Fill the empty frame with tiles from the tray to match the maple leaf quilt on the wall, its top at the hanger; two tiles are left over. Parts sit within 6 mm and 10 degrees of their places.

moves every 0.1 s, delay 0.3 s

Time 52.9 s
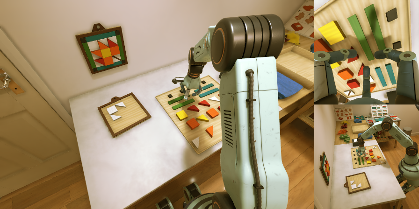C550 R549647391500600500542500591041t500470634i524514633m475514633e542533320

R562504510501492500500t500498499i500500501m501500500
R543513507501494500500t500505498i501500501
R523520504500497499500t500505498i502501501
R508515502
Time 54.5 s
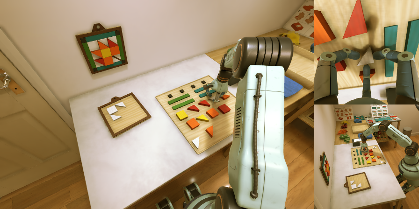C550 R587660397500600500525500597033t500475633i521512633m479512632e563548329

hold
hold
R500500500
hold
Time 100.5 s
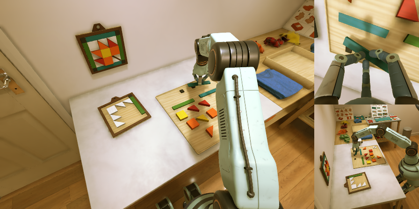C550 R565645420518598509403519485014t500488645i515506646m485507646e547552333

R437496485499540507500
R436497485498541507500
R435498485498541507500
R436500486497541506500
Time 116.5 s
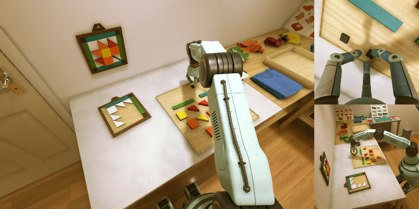C550 R563653427523597510413525456027t500478646i519511647m481511647e545563339

hold
hold
R499500500
hold
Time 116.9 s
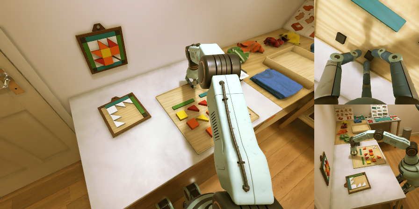C550 R562657427523597510414525456027t500478646i519511647m481511647e545565339

hold
R501500500t500505500i496498500m504498500
R501501501
Ri496497500m504497500
Rt500504500i495497500m504497500
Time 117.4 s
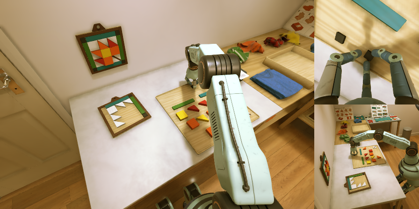C550 R562657427523597510414525456027t500478646i519511647m481511647e545565339

Rt500502499i496498498m503498498
R500498500t500506498i492496496m508496496
R500487500
R496475498501502501500
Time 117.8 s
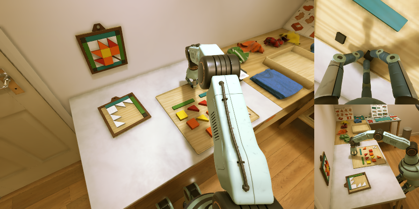C550 R562657427522597510414525456018t500484646i516508647m485508647e545565339

R479474492502513503500
R460480486503525506500
R446489481503533508500
R440495478503537508500
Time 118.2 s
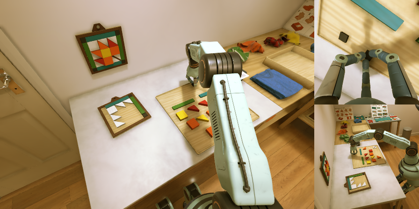C550 R561652427522597511413524457013t500489645i515506646m485506646e545562338

R438498478502539508500
R437500478501540508500
R437500477500540508500
R437500477500540508500
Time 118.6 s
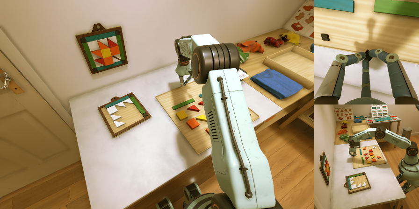C550 R540646419516598507401516501013t500489644i515506646m485506646e536554334

R437500478499540507500
R436500477498540507500
R438500478497540506500
R437500478497541505500
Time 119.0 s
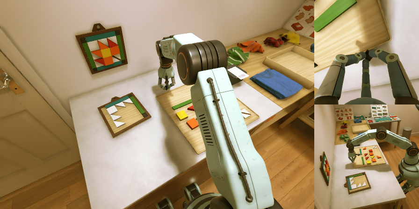C550 R512646410508600502418506557013t500489644i515506646m485506646e526551330

R437500478496540505500
R437500477495540505500
R438500477494540504500
R437500478493540504500
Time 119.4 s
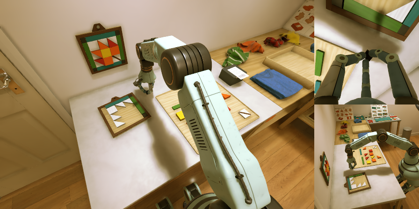C550 R484646400500600497465503594013t500489644i515506646m485506646e515552327

R438500478492539503500
R437502478492540502500
R439503479491539502500
R442505480491536502500
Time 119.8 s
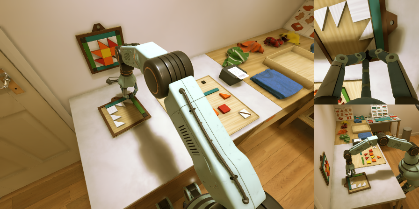C550 R457646390491599492523510597013t500489644i515506646m485506646e505557324

R457513485493527501500
R476519491496516501500
R490514497498507501500
R497505500
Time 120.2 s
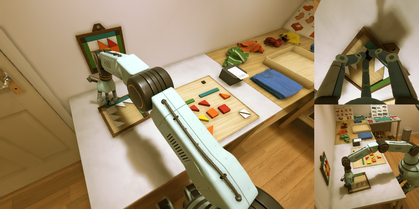C550 R430647381483598487572521566013t500489644i515506646m485506646e493568322

hold
hold
hold
R500502502
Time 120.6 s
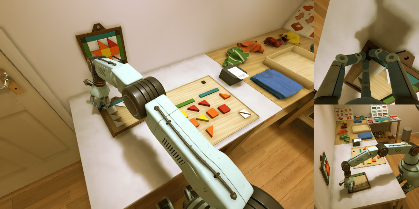C550 R423652379480597486580524554013t500489644i515506646m485506646e490575322

R500504504501500500500
R500504503
R500503501
R501502500
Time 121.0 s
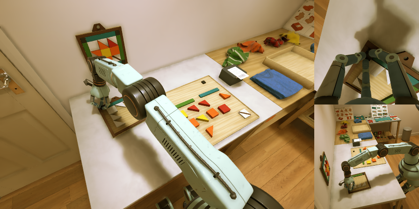C550 R423653379480597486580524555013t500489644i515506646m485506646e490575322

R502502501
R502503501
R501504500
R499503500
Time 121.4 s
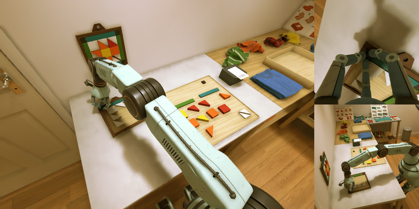C550 R423654380480597487580524555013t500489644i515506646m485506646e490576322

R497501501
hold
hold
hold
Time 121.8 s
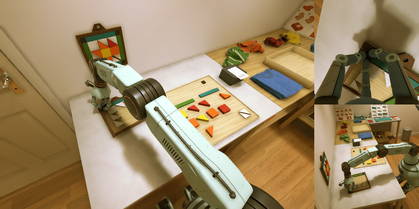C550 R423655380480597487580524555013t500489644i515506646m485506646e490577322

R499500499t500499500i493499497m507499497
R498500498t500496501i497501499m504501499
Rt500492502i501503500m500503500
Rt500492502i502503500m499504500
Ri502503500m498503500
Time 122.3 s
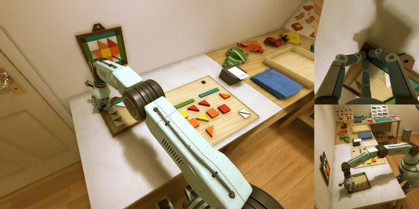C550 R423656380480597487580524555013t500489644i515506646m485506646e490578322

hold
R500498500t500497500i503502500m497502500
R502486501
R507475502
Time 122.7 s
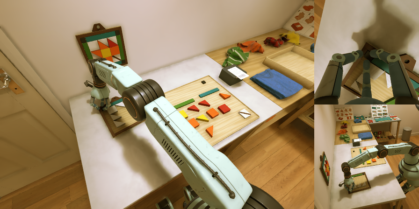C550 R422655380480597487580524555021t500481646i516509646m484509646e490577322

R528478506
R550488510500501500500
R563494513
R564498513499502499500
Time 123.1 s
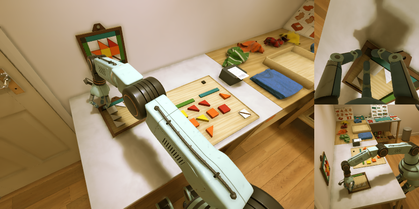C550 R424650380480597487580524555027t500478646i519511646m481511646e491574322

R566500514499502499500
R566500514
R565500513500501499500
R566500514500502499500
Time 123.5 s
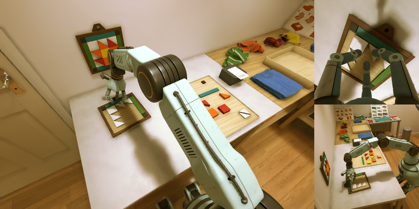C550 R448647385480597487581524553028t500478646i519511646m481511646e504556323

R565500514500502500500
R565500514500502500500
R566500514499502499500
R567500514
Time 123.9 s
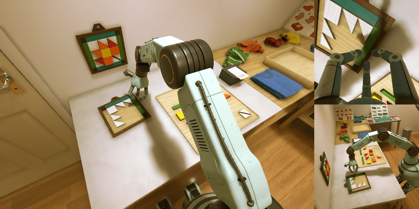C550 R477647390479597487582524551028t500478646i519511646m481511646e518547325

R566501514500501499500
R566501513500502499500
R565500513500502499500
R565500514500502499500
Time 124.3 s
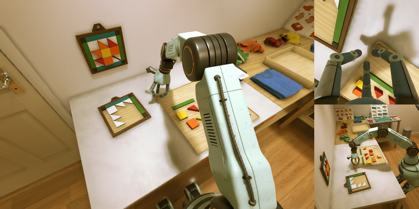C550 R506647396479597487584525549028t500478646i519511646m481511646e531545328

R565500514
R567500514500502500500
R566501514
R566501514500502499500
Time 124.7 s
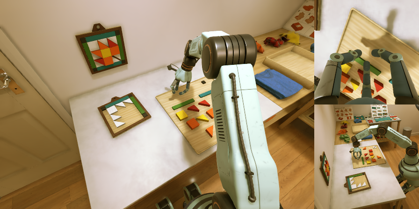C550 R534647402479597488585524547028t500478646i519511646m481511646e544548331

R565501514
R559503513500501500500
R545512509500501500500
R525519505
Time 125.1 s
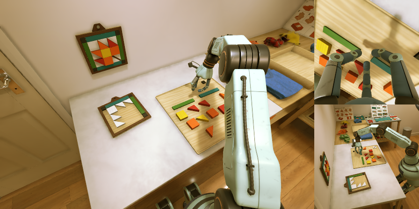C550 R563647407478597488586525544028t500478646i519511646m481511646e559556335

R510515502
R502505501
hold
R500500500
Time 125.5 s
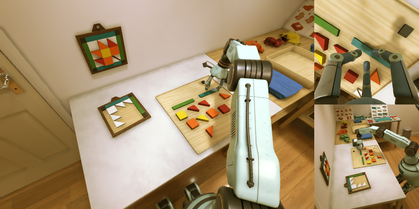C550 R583651411478597488587525543028t500478646i519511646m481511646e570570338

R500502500
R500510500
R500516500
R500513500
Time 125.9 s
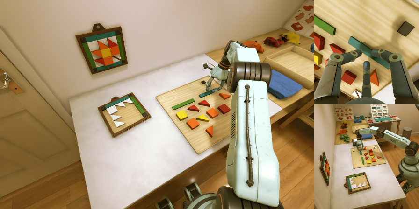C550 R583652411478597488587525543028t500478646i519511646m481511646e570571338

hold
hold
hold
Rt500505500i496498500m504498500
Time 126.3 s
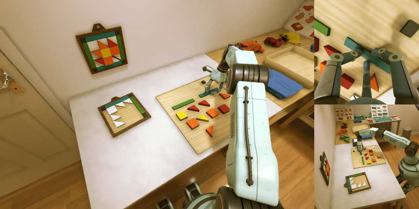C550 R583657411478597488587525543028t500478646i519511646m481511646e570573339

hold
R500499499t500505500m504498500
Rt500504500i496498500m504497500
R500500500t500503500i496498500
R500498500t500502499i498499499m502498499
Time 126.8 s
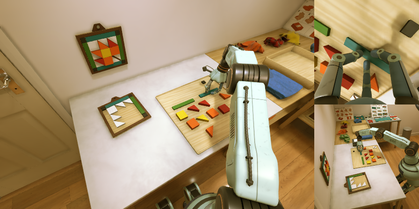C550 R583657411478597488587525543021t500482646i516509646m484510646e570573339

R499487500t500504498i494497497m506497497
R496476498i494497496m507497496
R481476490
R462482482500499500500
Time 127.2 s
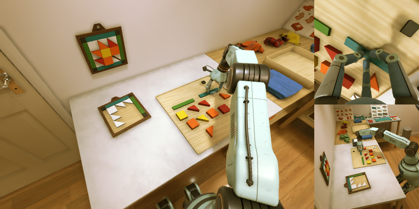C550 R583656411478597488587525543016t500486646i515508647m485507647e570572339

R448489476
R441495472500498500500
R440499471500498500500
R440500471500498500500
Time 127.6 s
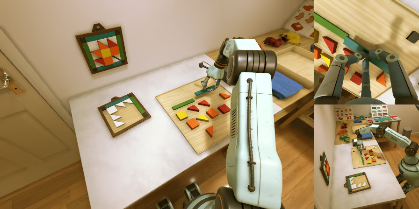C550 R572647406478597489587524544013t500489645i516506646m485506646e565559335

R440500471500498500500
R440499471499498500500
R440499471499498500500
R439500471500498501500
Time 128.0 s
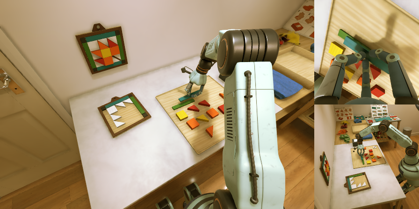C550 R546647394479597489585523546013t500489645i516506646m485506646e550543328

R439500471500498501500
R441499471499498501500
R441500471499498500500
R441500472500498500500
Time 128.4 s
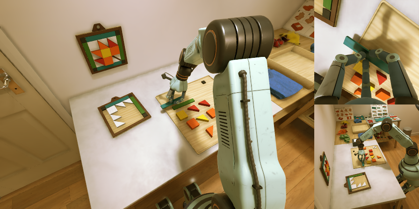C550 R519647381480597488584523549013t500489645i516506646m485506646e538534320

R441500472500498501500
R440499471500498501500
R440500471500498501500
R445503474500498501500
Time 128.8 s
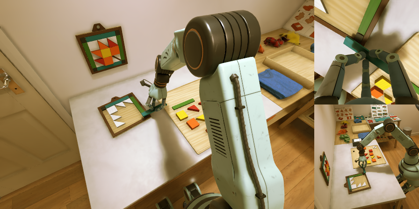C550 R494647369481597487583523551013t500489645i516506646m485506646e527530314

R459512481
R477518489499499501500
R491513496
R498505499
